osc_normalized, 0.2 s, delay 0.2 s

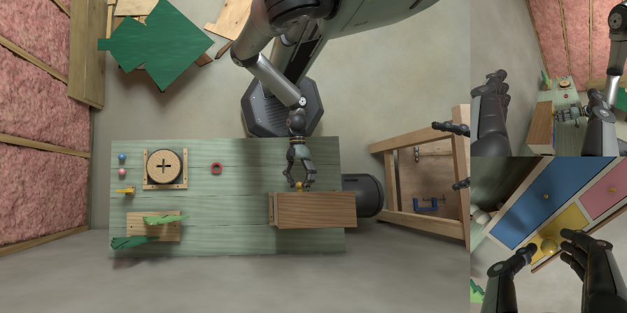R 496 -215 148, 97 -23 0, 18 77 61, 38, tips 0 -28 145, 23 27 146, 0 27 146, -23 26 146. L 498 54 558, -13 -99 -7, -94 14 -32, 126, tips 0 76 145, 23 -74 147, 0 -74 147, -23 -74 147. Base. Camera 441 -456 1190, -10 3 -99, 25 97 0

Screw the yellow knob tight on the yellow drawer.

[-0.004, -0.003, 0.002, -0.671, 0.165, 0.001, 0.60, 0.000, 0.013, 0.000, 0.000, -0.041, 0.000, 0.000, -0.022, 0.000, 0.000, -0.013, 0.000, 0.000, 0.000, 0.000, 0.000, 0.000, 0.000, -1.00, 0.000, 0.000, 0.000, 0.000, 0.000, 0.000, 0.000, 0.000, 0.000, 0.000, 0.000, 0.000, 0.000, 0.000, 0.000]
